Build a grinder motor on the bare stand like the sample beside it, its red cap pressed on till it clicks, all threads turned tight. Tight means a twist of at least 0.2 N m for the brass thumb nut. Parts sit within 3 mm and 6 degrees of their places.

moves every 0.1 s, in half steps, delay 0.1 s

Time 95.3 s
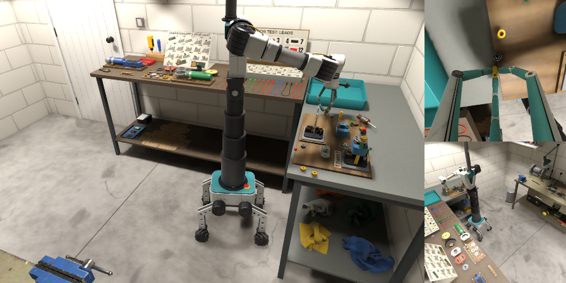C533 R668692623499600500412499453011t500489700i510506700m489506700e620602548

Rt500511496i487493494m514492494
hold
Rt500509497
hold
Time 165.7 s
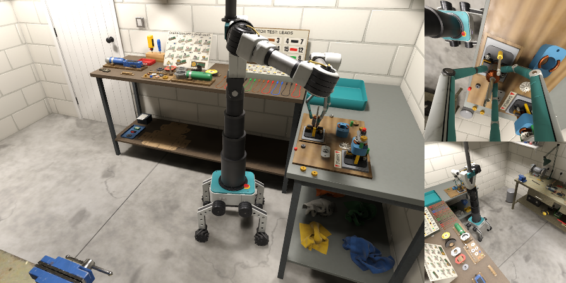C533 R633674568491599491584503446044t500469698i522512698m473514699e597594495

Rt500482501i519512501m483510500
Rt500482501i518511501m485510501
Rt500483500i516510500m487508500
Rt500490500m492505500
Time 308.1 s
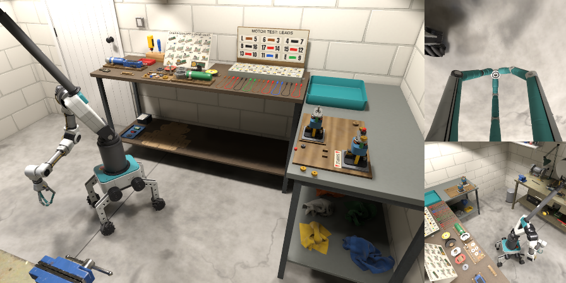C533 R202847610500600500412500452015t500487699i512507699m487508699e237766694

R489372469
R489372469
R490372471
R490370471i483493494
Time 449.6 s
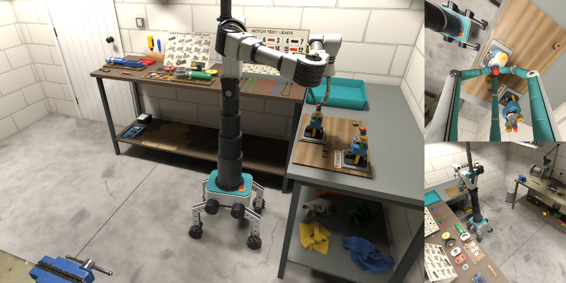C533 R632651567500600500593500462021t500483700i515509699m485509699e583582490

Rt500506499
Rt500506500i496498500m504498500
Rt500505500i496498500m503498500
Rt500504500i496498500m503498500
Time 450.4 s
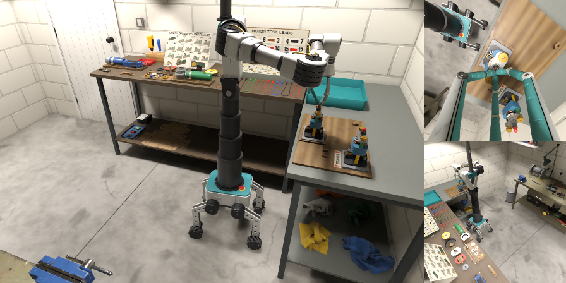C533 R632651567500600500593500462000t500495700i506504700m493504700e583582490

R501502502m504497500
R501508502t500507497i493496497m506496497
R499514503i493496497
R497520502
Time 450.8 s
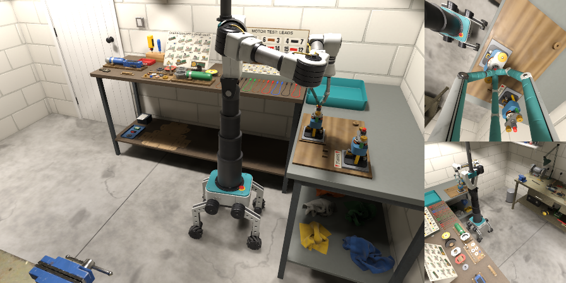C533 R633652567501600500593499462000t500495700i505503700m495503699e583582491

R497522502t500510497i491495497m508495497
Ri490494497m509495497
hold
hold
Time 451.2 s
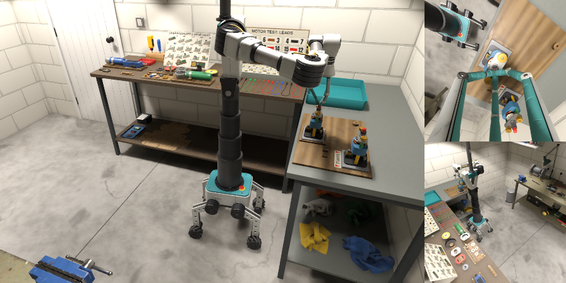C533 R632652568501600500593499462000t500495700i504503699m495503699e583583491

R497498499t500506498i494496498m505497498
R494474499t500489500i509505500m491505500
R488442500t500470500i526514501m475514501
R479410501t500465500i530517500m471517501e496446491
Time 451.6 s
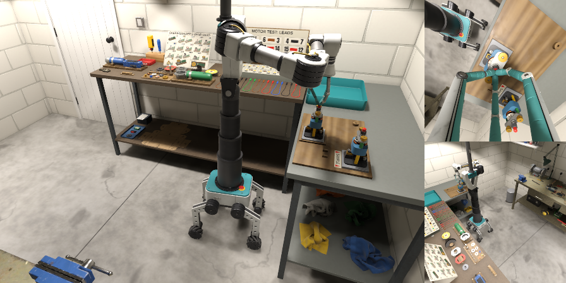C533 R632649567500600500593500462020t500483700i513508699m486508699e583581490

R469396504t500476499
R465400501
R468418502
R471438500
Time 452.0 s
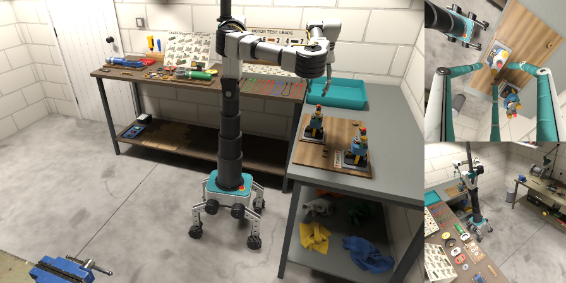C533 R627632567501600500593499462069t500459699i535520699m465520700e582572488

R479462501
hold
hold
hold
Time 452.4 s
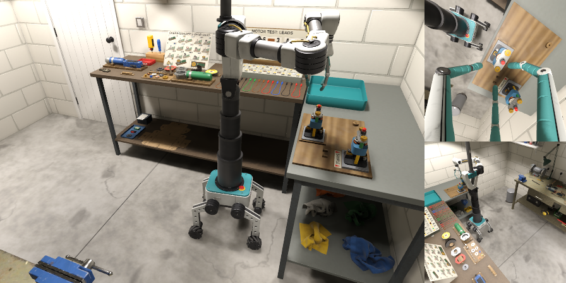C533 R625628567500600500593500462069t500459699i535521699m465520700e581569488

hold
R498498504
hold
hold
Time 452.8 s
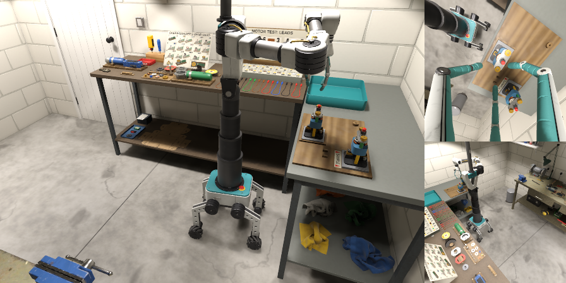C533 R625628567500600500593500462069t500459699i535521699m465520700e581569488

hold
hold
hold
hold
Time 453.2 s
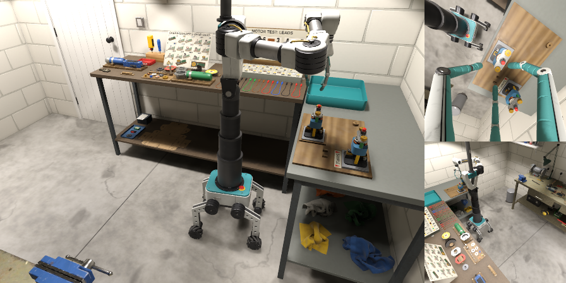C533 R625628567500600500593500462069t500459699i535521699m465520700e581569488

done
